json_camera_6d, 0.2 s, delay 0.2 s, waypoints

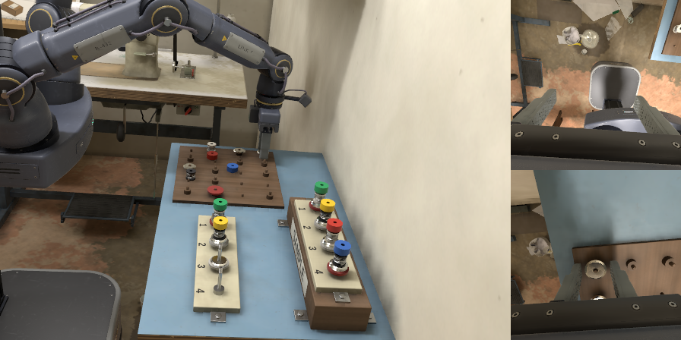R 20 -51 1361, -11 88 45, 7 46 -88, 40. L -235 -403 1441, -11 88 46, 9 47 -88, 110. Base. Camera 1451, 11 -88 -46
{"right": {"position": [0.020, -0.051, 1.361], "rotation": [0.992, 0.067, 0.109, 0.066, 0.461, -0.885], "gripper": 0.040}, "left": {"position": [-0.235, -0.403, 1.441], "rotation": [0.990, 0.056, 0.126, 0.086, 0.466, -0.880], "gripper": 0.110}, "base": [0.000, 0.000, 0.000]}

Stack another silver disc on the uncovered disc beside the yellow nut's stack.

{"right": {"position": [0.020, -0.052, 1.360], "rotation": [0.992, 0.062, 0.108, 0.067, 0.463, -0.884], "gripper": 0.021}, "left": {"position": [-0.235, -0.403, 1.441], "rotation": [0.990, 0.055, 0.126, 0.086, 0.467, -0.880], "gripper": 0.110}, "base": [0.000, 0.000, 0.000]}
